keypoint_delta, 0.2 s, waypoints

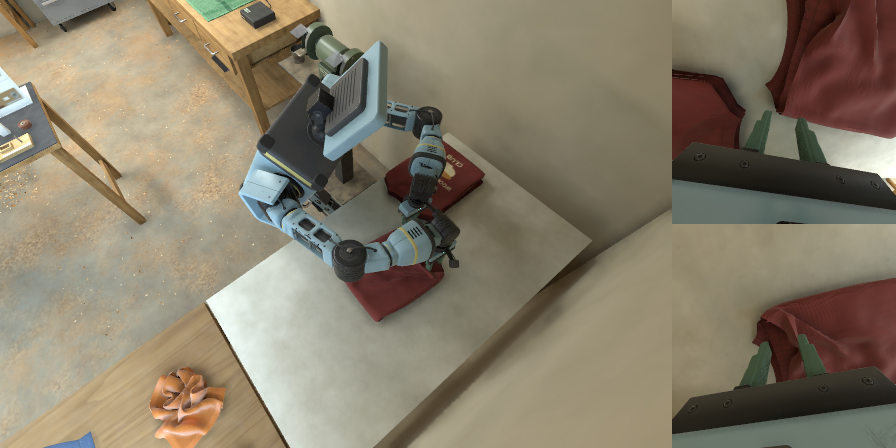R 267 1124 439, 2 99 -14, -84 -6 -54, 38. L 196 1109 608, -10 99 -6, -83 -11 -54, 34. Base. Camera 1215, -6 88 48, 100 7 0

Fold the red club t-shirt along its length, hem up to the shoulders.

R487504495498501511498503510 L500500500 B500500500
